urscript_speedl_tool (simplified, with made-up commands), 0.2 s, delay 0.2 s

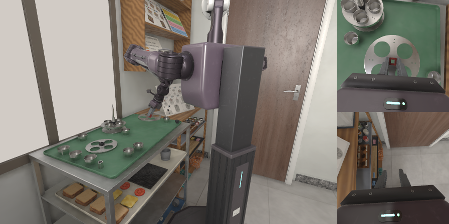R 431 293 1478, 21 87 45, 91 0 -42, 34. L -129 352 1197, -45 87 21, 42 0 91, 20. Base. Camera 464, 0 27 96, 100 -1 0

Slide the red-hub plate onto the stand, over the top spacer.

right: speedl(in_tool([0.000, 0.000, 0.000, 0.00, 0.00, 0.00]), a=5)
right: rq_move(177)
left: speedl(in_tool([0.218, -0.096, -0.052, 0.03, -0.01, -0.06]), a=5)
left: rq_move(222)
set_base([0.000, 0.000, 0.00])
